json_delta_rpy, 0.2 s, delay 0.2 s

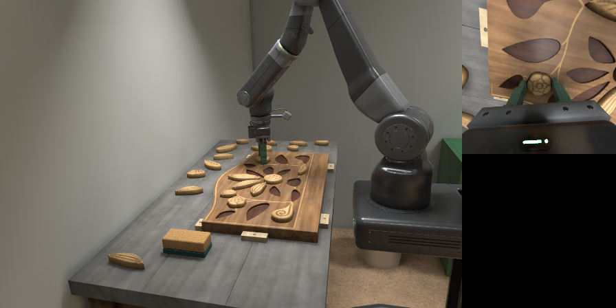R 467 -207 840, 0 0 -100, -30 95 0, 52. Base. Camera 213 954 1259, 29 -90 -32, -96 -28 -7

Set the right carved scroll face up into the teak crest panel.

{"arm": {"position": {"x": 1.2, "y": -1.9, "z": 7.7}, "grip": 0.55}}
